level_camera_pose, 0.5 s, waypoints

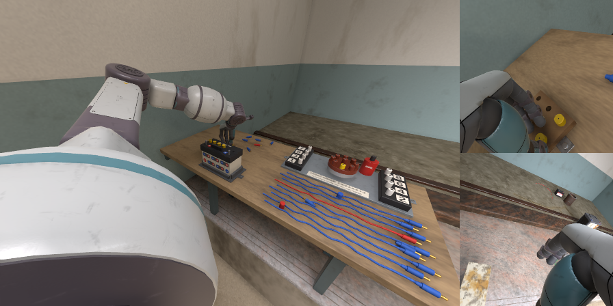R 678 137 -72, 0 100 0, 94 0 33, 119, tips 21 -14 152, 30 130 154, 6 130 155. L -15 451 858, 1 100 1, 57 0 -82, 22, tips 21 -37 153, 34 -79 155, 9 -80 154. Base. Head 70 31. Camera 496, 0 52 86, 100 0 0
R669534232500600500594500533119t500500500i500500500m500500500 L496613465501600501557500418022t500500500i500500500m500500500 B500500500 E500500

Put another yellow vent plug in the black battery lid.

R669534232500600500594500534119 L496615465500600500557500418021i499501500
